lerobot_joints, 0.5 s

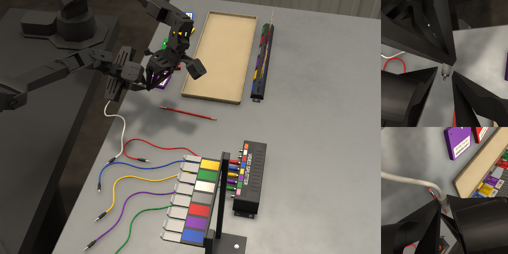R joints 69 38 69 -41 40 118, 372 94 934, 61 40 -69, 21 76 62, 10. L joints 39 39 58 25 93 16, 396 93 934, -40 -22 -89, 30 89 -35, 21. Camera 614 -982 1818, -7 72 -69, 99 12 2
{"right_j1.pos": 68.7, "right_j2.pos": 37.8, "right_j3.pos": 68.7, "right_j4.pos": -40.6, "right_j5.pos": 40.4, "right_j6.pos": 117.8, "right_grip.pos": 15, "left_j1.pos": 38.6, "left_j2.pos": 39.1, "left_j3.pos": 58.4, "left_j4.pos": 24.7, "left_j5.pos": 93.2, "left_j6.pos": 15.7, "left_grip.pos": 32}

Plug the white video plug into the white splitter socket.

{"right_j1.pos": 68.7, "right_j2.pos": 37.9, "right_j3.pos": 68.7, "right_j4.pos": -40.6, "right_j5.pos": 40.4, "right_j6.pos": 117.8, "right_grip.pos": 0, "left_j1.pos": 38.0, "left_j2.pos": 38.8, "left_j3.pos": 57.0, "left_j4.pos": 24.9, "left_j5.pos": 95.2, "left_j6.pos": 15.9, "left_grip.pos": 33}
